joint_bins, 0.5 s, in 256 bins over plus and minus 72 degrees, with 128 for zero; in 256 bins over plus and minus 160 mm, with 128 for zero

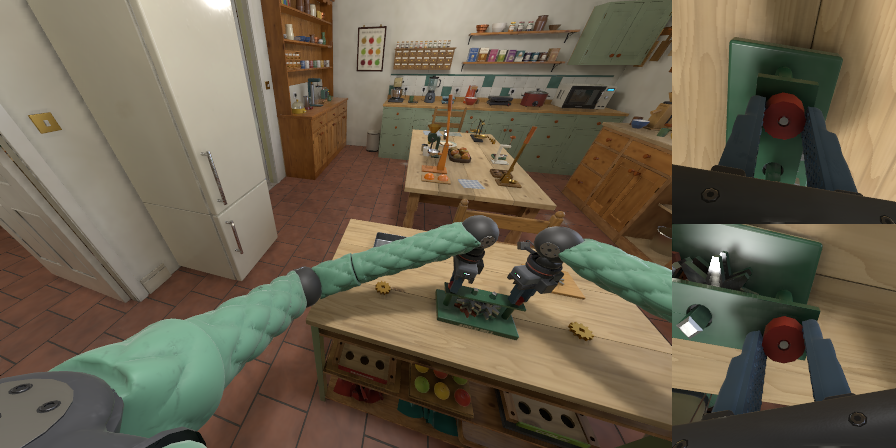R joints 65 61 -73 110 76 -89 -159, 713 -361 923, 0 0 -100, 44 -90 0, 28. L joints 54 5 -61 93 51 -112 157, 710 -184 923, 0 1 -100, 100 -6 0, 28. Torso joints 723. Base. Camera 148 21 1499, 77 25 -58, 31 -95 -1

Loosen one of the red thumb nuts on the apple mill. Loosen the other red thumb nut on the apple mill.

128 128 128 128 128 128 129 100 128 128 128 128 128 128 127 92 128 128 128 128
